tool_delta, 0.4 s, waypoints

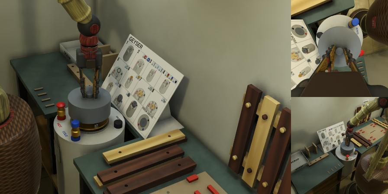R -161 821 1305, 0 100 -1, -96 0 -27, 30. Base. Camera 986, 4 54 84, 100 -7 0

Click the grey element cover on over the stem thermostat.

R501501508500500500491 B500500500
